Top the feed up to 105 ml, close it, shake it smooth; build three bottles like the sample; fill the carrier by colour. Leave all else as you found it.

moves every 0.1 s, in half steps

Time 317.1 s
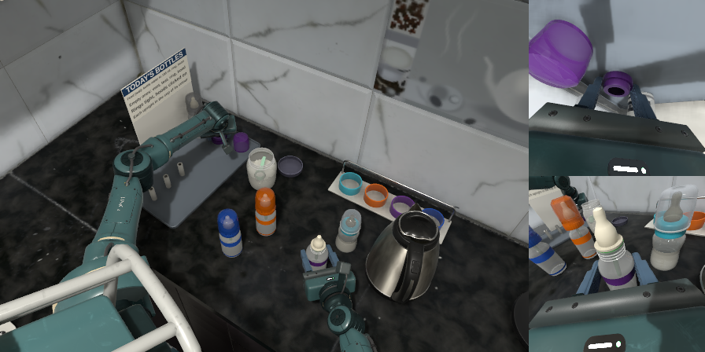C550 R526733385480526595598500520054e546700261 L456747499491587549402500482050e420687411

hold
L502474499500502500492
L504448492500504500500
L509436473500510500500
L517438451500514500500
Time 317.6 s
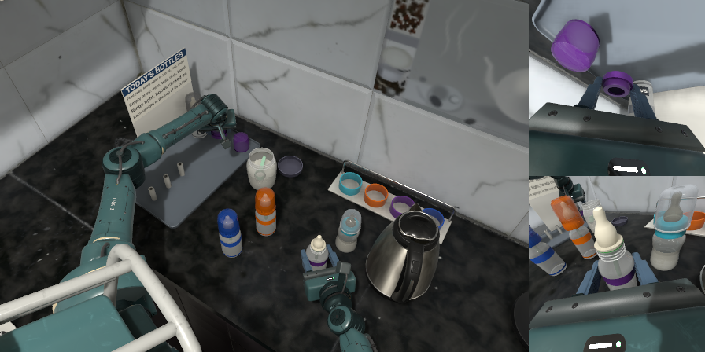C550 R526733385480526595598500520054e546700261 L458737495494587550401500487050e415684411

L524438430500520500500
L530440415500524500500
L534436404500530500500
L535436399498534501500
L536434397498536501500
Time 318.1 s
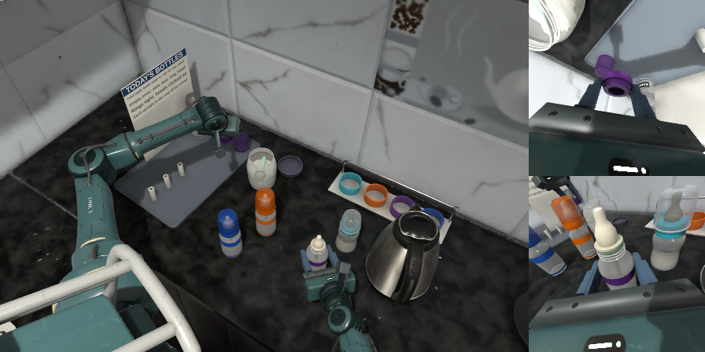C550 R526733385480526595598500520054e546700261 L466720471506586550401500513050e399680407

L538434396500538500500
L538432396499542498500
L537434395497544500500
L539436395498544501500
L543436393498546501500
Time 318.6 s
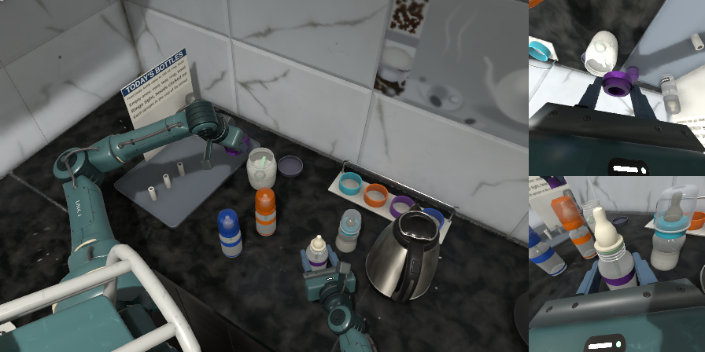C550 R526733385480526595598500520054e546700261 L476702444525586544413500550050e393678405

L549442390498546501500
L553452389500546500500
L563464389500546500500
L571476390498544501500e554488516
L579492394497542500500e564484516
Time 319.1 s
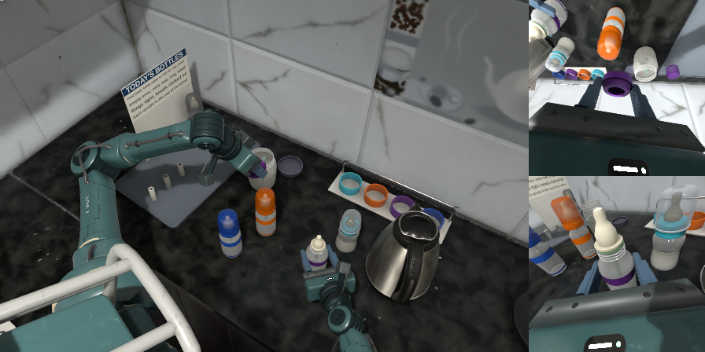C550 R526733385480526595598500520054e546700261 L493692414540587530440499580050e402677408

L584506400499542498500e568486515
L588524408500540500500e577494513
L593536414500536500500e583498511
L594542418499532498500e586502506
L589544422497530500500
